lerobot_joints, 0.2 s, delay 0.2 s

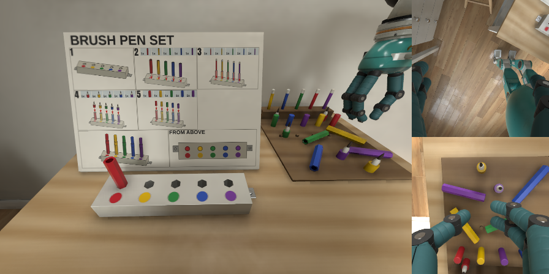R joints 22 85 -21 95 91 -97 -57, 322 -506 112, -24 5 -97, 34 94 -3, 25, tips 0 -22 146, 12 21 146, -12 21 147. L joints 6 129 22 107 -47 94 -60, 314 358 418, 0 -1 -100, 1 -100 1, 126, tips 0 75 145, 12 -74 147, -12 -74 147. Torso joints 486. Base. Head -24 37. Camera 188 -35 277, 73 -33 -60, -41 -91 0
{"right_j1.pos": 22.1, "right_j2.pos": 85.2, "right_j3.pos": -20.5, "right_j4.pos": 95.0, "right_j5.pos": 91.1, "right_j6.pos": -96.6, "right_j7.pos": -56.8, "right_grip.pos": 20, "right_thumb_x.pos": 0.0, "right_thumb_y.pos": -21.7, "right_thumb_z.pos": 145.9, "right_index_x.pos": 11.5, "right_index_y.pos": 20.8, "right_index_z.pos": 146.3, "right_middle_x.pos": -11.5, "right_middle_y.pos": 20.7, "right_middle_z.pos": 146.6, "left_j1.pos": 6.0, "left_j2.pos": 129.1, "left_j3.pos": 22.5, "left_j4.pos": 107.5, "left_j5.pos": -46.6, "left_j6.pos": 93.9, "left_j7.pos": -60.3, "left_grip.pos": 100, "left_thumb_x.pos": 0.0, "left_thumb_y.pos": 75.1, "left_thumb_z.pos": 145.5, "left_index_x.pos": 11.5, "left_index_y.pos": -74.1, "left_index_z.pos": 146.5, "left_middle_x.pos": -11.5, "left_middle_y.pos": -74.1, "left_middle_z.pos": 146.5, "t1.pos": 485.6, "forward.pos": 0.0, "left.pos": 0.0, "turn_left.pos": 0.0, "pan.pos": -24.0, "tilt.pos": 36.6}

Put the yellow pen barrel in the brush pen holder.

{"right_j1.pos": 4.4, "right_j2.pos": 95.7, "right_j3.pos": -13.6, "right_j4.pos": 98.5, "right_j5.pos": 90.1, "right_j6.pos": -73.7, "right_j7.pos": -89.2, "right_grip.pos": 20, "right_thumb_x.pos": 0.0, "right_thumb_y.pos": -21.7, "right_thumb_z.pos": 145.8, "right_index_x.pos": 11.5, "right_index_y.pos": 21.4, "right_index_z.pos": 146.3, "right_middle_x.pos": -11.5, "right_middle_y.pos": 21.0, "right_middle_z.pos": 146.6, "left_j1.pos": 6.0, "left_j2.pos": 129.2, "left_j3.pos": 22.5, "left_j4.pos": 107.4, "left_j5.pos": -46.6, "left_j6.pos": 93.9, "left_j7.pos": -60.3, "left_grip.pos": 100, "left_thumb_x.pos": 0.0, "left_thumb_y.pos": 75.1, "left_thumb_z.pos": 145.5, "left_index_x.pos": 11.5, "left_index_y.pos": -74.1, "left_index_z.pos": 146.5, "left_middle_x.pos": -11.5, "left_middle_y.pos": -74.1, "left_middle_z.pos": 146.5, "t1.pos": 485.5, "forward.pos": -0.1, "left.pos": -0.1, "turn_left.pos": 0.0, "pan.pos": -24.0, "tilt.pos": 36.6}
